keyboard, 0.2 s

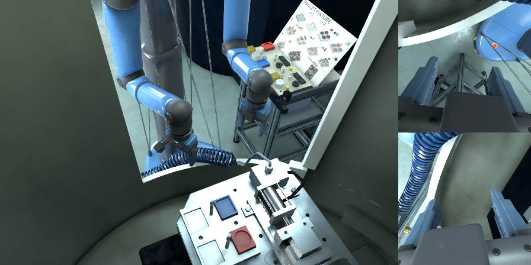R -60 883 615, 0 100 1, 81 0 -58, 74. L 190 880 740, 1 100 -1, -81 1 58, 74. Base. Camera 1252, 0 78 63, 100 0 0

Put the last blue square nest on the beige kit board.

B 12 -23 -2.9
